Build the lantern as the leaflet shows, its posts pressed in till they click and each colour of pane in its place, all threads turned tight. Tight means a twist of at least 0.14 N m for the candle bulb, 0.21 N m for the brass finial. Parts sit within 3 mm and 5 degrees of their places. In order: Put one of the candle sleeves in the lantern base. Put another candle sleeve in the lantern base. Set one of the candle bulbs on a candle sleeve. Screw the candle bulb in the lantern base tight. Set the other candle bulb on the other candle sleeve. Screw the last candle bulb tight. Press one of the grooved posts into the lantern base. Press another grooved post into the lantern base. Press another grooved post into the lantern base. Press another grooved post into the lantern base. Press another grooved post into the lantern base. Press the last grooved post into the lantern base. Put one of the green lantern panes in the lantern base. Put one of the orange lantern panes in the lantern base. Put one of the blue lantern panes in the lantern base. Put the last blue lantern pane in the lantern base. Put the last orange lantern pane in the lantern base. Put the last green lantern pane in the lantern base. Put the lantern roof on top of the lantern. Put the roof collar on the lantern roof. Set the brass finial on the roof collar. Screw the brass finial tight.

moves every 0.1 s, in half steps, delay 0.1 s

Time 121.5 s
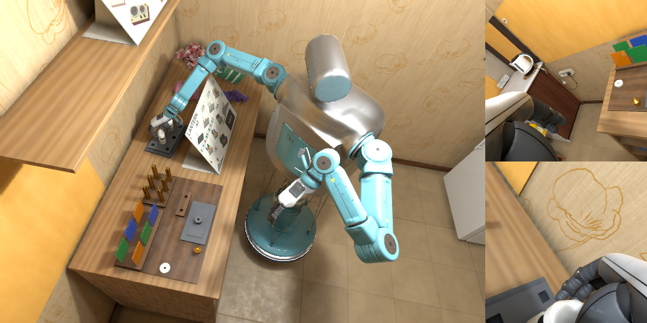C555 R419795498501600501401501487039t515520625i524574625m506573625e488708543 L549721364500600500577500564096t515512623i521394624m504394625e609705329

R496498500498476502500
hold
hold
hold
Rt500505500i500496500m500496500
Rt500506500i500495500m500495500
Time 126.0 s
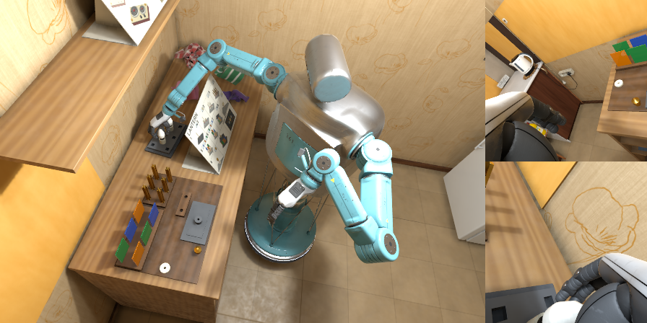C555 R419795498500600500407500464040t515519625i524574626m506574625e489707544 L549721364500600500577500564096t515512623i521394624m504394625e609705329

hold
Rt500505500i500495500m500496500
Rt500507500i500494500m500495500
Ri500493500m500495500
Rt500506500i500493500m500495500
Rt500500499i500498500m500495500
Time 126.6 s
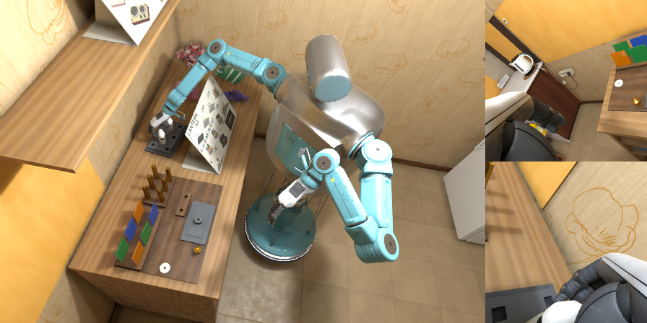C555 R419795498500600500407500464029t515524625i524568626m506569626e489707544 L549721364500600500577500564096t515512623i521394624m504394625e609705329

Rt500505499i499496499m500498499
Rt500511497i499494498m500497498
R500502500500506500500t501517496i499491497m500495497
R502502500500530500500t501513497i499493498m500496498
R500500500500556500500t501513497
R500500500502580500500m500495498e484508478
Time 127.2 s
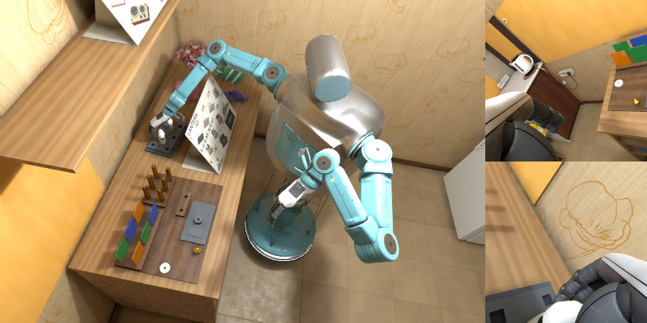C555 R419795498501600500404500472027t515526624i524567626m506568625e489707544 L549721364500600500577500564096t515512623i521394624m504394625e609705329

R498500500502594500500t502514497i499492498m500494498
R498500500500602502500t502515496i499491498m500493498
R498500502500604502500t503517496i498491498
R498500502500604500500e464526430
R500500502500602498500
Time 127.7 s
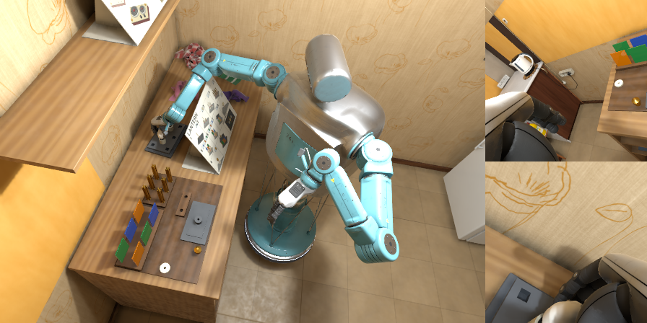C555 R419795498500600499414500551026t515525624i524567626m506567625e483712534 L549721364500600500577500564096t515512623i521394624m504394625e609705329

R500500502502596498500
R500500502502584500500
R500500500502552500500
hold
hold
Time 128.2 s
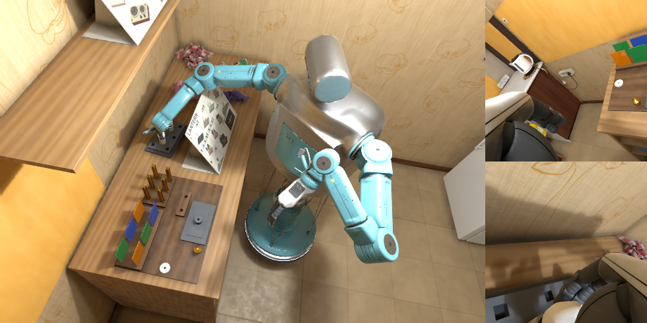C555 R419795498500600500473500596026t515525625i524567626m506567625e477718517 L549721364500600500577500564096t515512623i521394624m504394625e609705329

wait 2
R500500502t501509498i500495499m500497499
Rt500499500i500499500m500499500
Ri500501500m500501500
R500500500500494500500t500499500i499502500m500502500
R500500500500472500500t500499500i500503500m500503500
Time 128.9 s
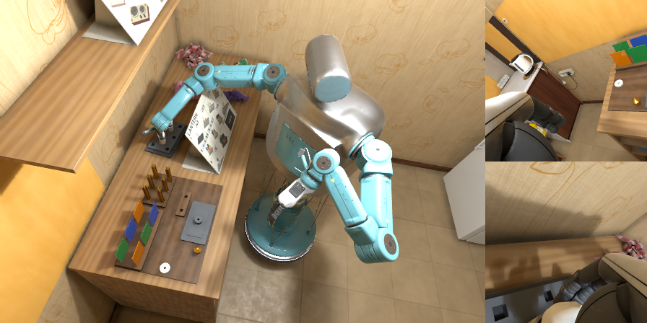C555 R419795498500600500473500596029t515523625i524567626m506567625e477718517 L549721364500600500577500564096t515512623i521394624m504394625e609705329

R500500500500444500500t500498500i500503500m500503500
R500500502498420500500t500496500i500506500m500505500
R500500500498404500500m500503500
R502500500500398500500t500498499i500503499m500502500
R502500498500396500500
